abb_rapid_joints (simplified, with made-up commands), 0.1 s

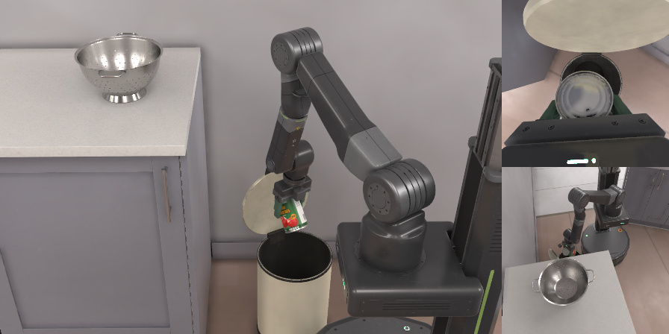R joints 57 70 93 0 8 -1, 271 -443 526, 9 -14 -99, -84 -55 0, 74. Torso joints 329. Camera 387 1144 1726, 0 -84 -55, -100 0 -1
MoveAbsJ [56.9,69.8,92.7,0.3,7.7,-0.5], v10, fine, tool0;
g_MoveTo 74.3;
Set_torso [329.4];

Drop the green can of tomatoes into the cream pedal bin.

MoveAbsJ [58.4,76.5,87.6,1.4,7.8,-1.7], v400, fine, tool0;
g_MoveTo 64.3;
